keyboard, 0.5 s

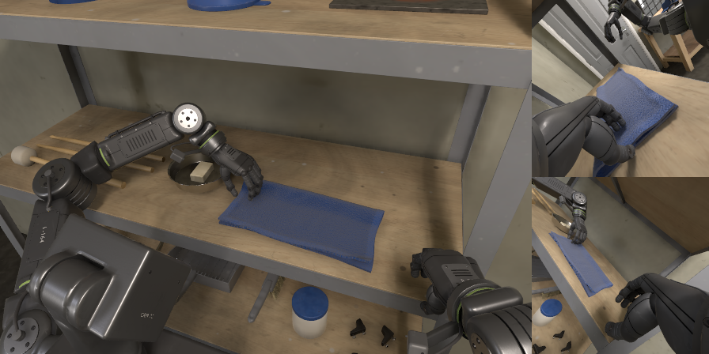R 197 452 326, 0 93 37, 2 -37 93, 32, tips 13 17 104, 17 62 105, 4 61 105, -10 62 102, -23 63 92. L -79 538 655, 13 99 -7, -89 15 44, 31, tips 12 -18 104, 18 -61 106, 3 -61 105, -10 -61 103, -24 -62 92. Camera 558, -3 60 80, 100 5 0

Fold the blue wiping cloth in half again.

L> d1 f3 x3 thumb 1 -3 0 index 0 3 0 middle 0 2 0 ring 0 3 0 little 0 3 0
